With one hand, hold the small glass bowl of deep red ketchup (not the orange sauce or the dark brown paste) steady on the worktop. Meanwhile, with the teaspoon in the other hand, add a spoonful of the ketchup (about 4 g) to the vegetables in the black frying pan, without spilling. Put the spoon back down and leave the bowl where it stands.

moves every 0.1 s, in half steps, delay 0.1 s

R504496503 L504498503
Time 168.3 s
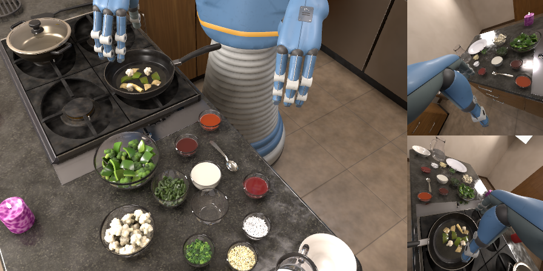C549 R439672502500600500479500402154t526483696i537667699m507668700r478668694e384561616 L558669452500600500521500598153t526517696i537333698m507332700r478331694e589522555

Ri499500500m500497500
Ri496500500m500469498r500484502
Ri493500499m501430477r500434490
Ri491500499m503414440r502406454
Rm503437432r504419417 L502496502
Rm503473451r504462425
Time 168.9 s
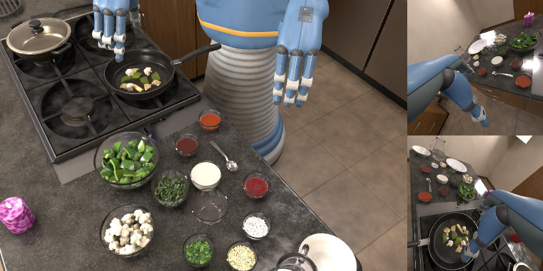C549 R439672502500600500479500402123t526483696i530667698m508597675r478602682e384561616 L558669452500600500521500598153t526517696i537333698m507332700r478331694e589522555

hold
Rm500498490
Rm500500493
Rr500500499
Rm500500498
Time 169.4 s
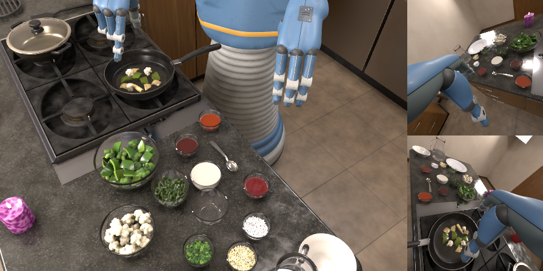C549 R439672502500600500479500402110t526482696i527667697m510570622r482564607e384561616 L558669452500600500521500598153t526517696i537333698m507332700r478331694e589522555

R506500499500502500500t500508502i500484502 L504500497500500502500
R513502490500504500500t500511502i500481502 L504504486499498506500
R529510476498510500500t500510501i500483501 L506514469500496512500
R546518460498516500500t500512500i500488500 L509524449502494518500
R564528444496522499500t500510500i500487500 L512532427503492527500
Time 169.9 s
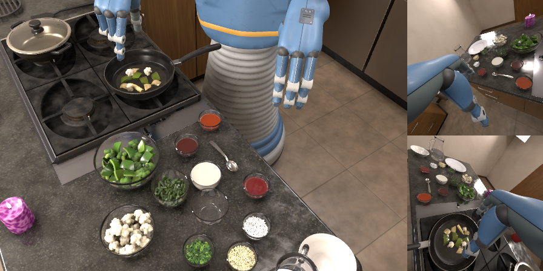C549 R441673500501600500477500403091t527493698i527648700m510570620r482564607e386559611 L558670449497600500520500598153t526517696i537333698m507332700r478331694e592523551

R576534429496526499500t500511500i500487500 L512542413502490533500
R585538424494530497500t500511500i500487500e581498347 L513544403501488536500
R589538423494532497500t500511500i500488500e589508348 L511546401501488538500
R589536423494532497500t500511500i500488494e594518355 L511546401501488540500
R589534423494530497500t500510500i502488488 L511546403501488540500
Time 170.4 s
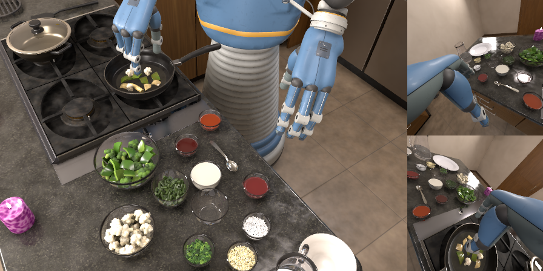C549 R457681484501600498456499410064t527509698i527629700m510570620r482564607e403555582 L558680430475597502513501599153t526517696i537333698m507332700r478331694e618537528

R589534421492530497500t500510500i503488480 L513548401499486540500
R589534421492530497500t500510500i503491485 L511548399499486540500
R587532421492532497500t500510494i501497491 L511548401499484540500
R585530422494530497500t501511489i500499498 L511546401499484540500
R585530422494530497500t502511482 L510544407497484538500
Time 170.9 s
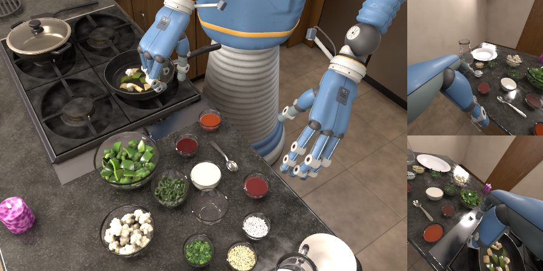C549 R477690465502600494435497424039t527525697i530611679m510570620r482564607e427560554 L558691407449586502505500600153t526517696i537333698m507332700r478331694e645566509

R583532424492530497500t502511484 L509540416498486534500
R578530428492528497500t501507497i501495499m500500498r500500499 L507532432496488530500
R569528436492526497500t499496504i500499500m501500500r499500500 L505520450497490524500
R557524447494520497500t500500498m500500501r499500500 L502510470496490516500
R544520459494516497500t500502496i500498499m500500499r500500499
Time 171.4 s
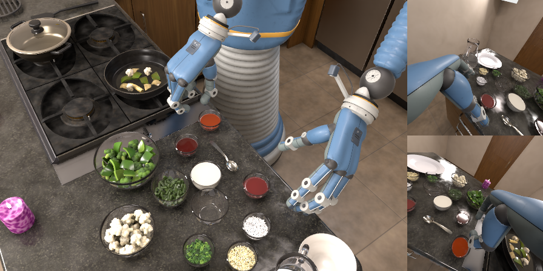C549 R496698448502600491419497442025t529538683i531608678m511570619r482564606e452571537 L559700388431572499498499600153t526517696i537333698m507332700r478331694e658597502

R532516468494512497500t501510494i501492497m500500495r501500496
R525514475494510497500t501502496i500501500m500500501r501500500 L496492503
R523514477494508499500m500500502
R523516479496508499500
R523514479496508499500
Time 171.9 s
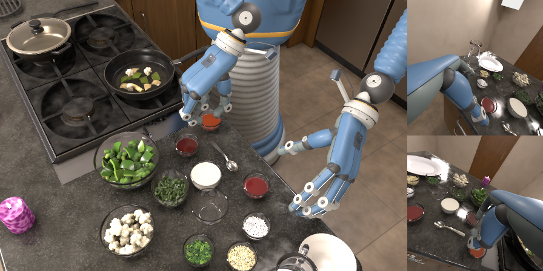C549 R504702440502599489413496451022t530542676i531608678m511570619r482564605e464579531 L559700386428570495494500600153t526517696i537333698m507332700r478331694e660602502

R523514479498510498500
R525514479496510497500
R523514479496508499500
R523516481496508499500
R523514479496508499500 L497496504
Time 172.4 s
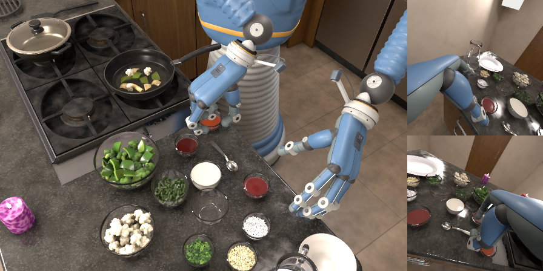C549 R510706434502599488409497458024t530540676i531610678m511570619r482564606e473587528 L559700386428569495494500600153t526517696i537333698m507332700r478331694e661602502

R523514481498508500500
R520512483498508500500
R516510488498506500500 L497496504
R511506491496504499500
R507502495
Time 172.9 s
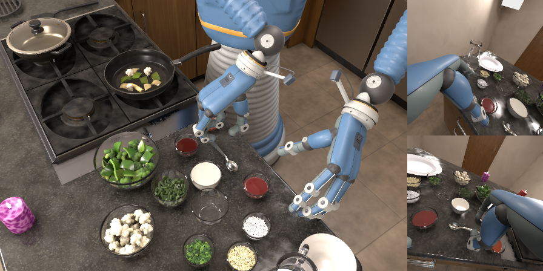C549 R515710429501599487407496464024t530540676i531610678m511570619r482564606e481594526 L559700386428569495494500600153t526517696i537333698m507332700r478331694e660602502

hold
hold
hold
hold
hold
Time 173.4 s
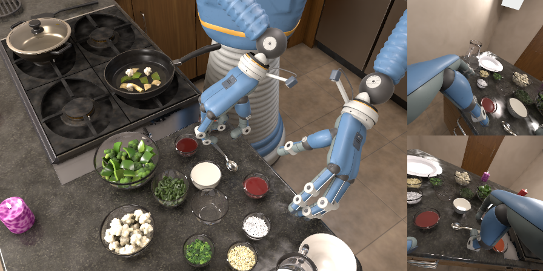C549 R516711428501599486407496465024t530540676i531610678m511570619r482564606e482595526 L559700386428569496494500600153t526517696i537333698m507332700r478331694e660602502

R497494506 L499494504
R497492508 L499492506
hold
L497494506
hold
hold
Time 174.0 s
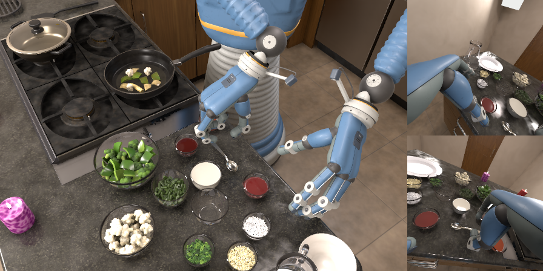C549 R516710428501599486407496465024t530540676i531610678m511570619r482564606e482595526 L559700387428569495494500600153t526517696i537333698m507332700r478331694e661601503

hold
hold
Li498500500m500513500r500504501
Li495500500m500548491r500539500
Li492500499m502583458r501586474
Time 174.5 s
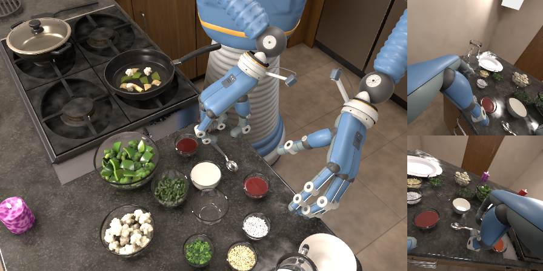C549 R516710428501599486407496465024t530540676i531610678m511570619r482564606e482595526 L559700387428569496494500600153t526517696i536333698m507340700r478334694e660601503

Li492500499m503579435r503593433
L499496504500500500500i496498499m501546433r504561423
Li496496498m500515462r503520445
Lm501503491
Lm501501495r500501490
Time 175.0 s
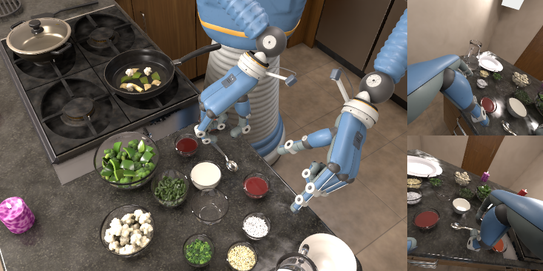C549 R516710428501599486407496465024t530540676i531610678m511570619r482564606e482595526 L559700387428569496494500600110t527518696i527334698m509429624r482436613e661601503

Li500499500r500499493
Lr500499495
hold
hold
R497504504 Lt500493502i500507502
R498512502 Lt500488501i500511502
